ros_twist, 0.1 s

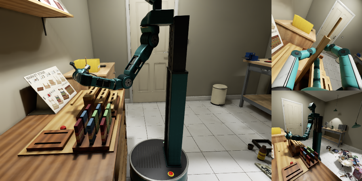R 529 73 256, 2 -100 -1, -100 -2 0, 32, tips 0 -11 152, 26 15 153, -27 15 153. Base. Camera 132 1127 472, 5 -95 -32, -100 -4 -3

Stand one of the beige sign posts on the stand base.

twist: {linear: {x: 0.000, y: -0.001, z: -0.013}, angular: {x: 0.00, y: 0.00, z: 0.00}}
gripper: {position: 0.017}
thumb: {thumb_x: 0.000, thumb_y: 0.000, thumb_z: 0.000}
index: {index_x: 0.000, index_y: 0.000, index_z: 0.000}
middle: {middle_x: 0.000, middle_y: 0.000, middle_z: 0.000}
cmd_vel: {linear: {x: 0.000, y: 0.000}, angular: {z: 0.00}}
